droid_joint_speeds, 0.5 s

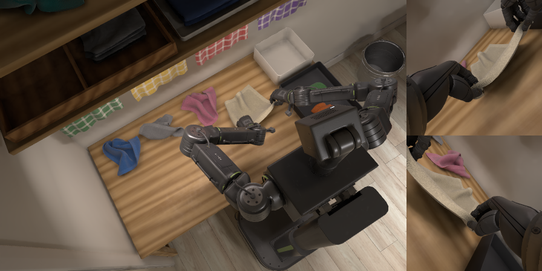R joints 32 58 -69 115 17 -47 55, 455 -197 891, 7 2 -100, 95 30 7, 0, tips 17 37 102, 20 50 106, 4 46 105, -11 41 102, -24 43 92. L joints 79 13 -126 110 19 -73 117, 425 -16 899, 9 -1 -100, -98 17 -9, 5, tips 14 -30 104, 18 -48 106, 3 -48 106, -11 -42 102, -24 -43 92. Torso joints 842. Base. Camera -40 342 2288, 36 -11 -93, -51 -85 -10

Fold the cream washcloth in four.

[0.23, 0.07, 0.04, 0.35, 0.24, -0.39, 0.05, 1.00, 0.000, 0.000, 0.000, 0.000, 0.000, 0.000, 0.000, 0.000, 0.000, 0.000, 0.000, 0.000, 0.000, 0.000, 0.000, 0.35, 0.17, 0.06, 0.30, 0.27, 0.04, -0.09, 1.00, 0.000, 0.000, 0.000, 0.000, 0.000, 0.000, 0.000, 0.000, 0.000, 0.000, 0.000, 0.000, 0.000, 0.000, 0.000, 0.000, 0.000, 0.000, 0.000]
